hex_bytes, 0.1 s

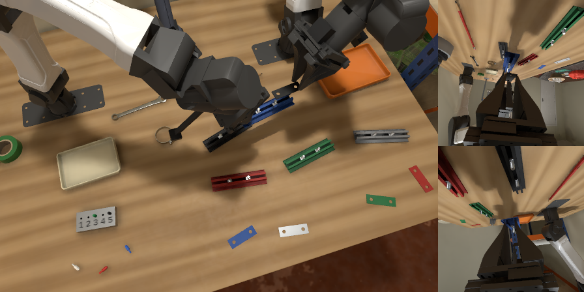R 38 542 283, 62 72 30, -45 2 89, 15. L 147 494 336, -59 74 -33, 46 -2 -89, 19. Camera 639, -2 93 38, 100 2 0

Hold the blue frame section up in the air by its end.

800800800800800800EF17FF805800800800800C40
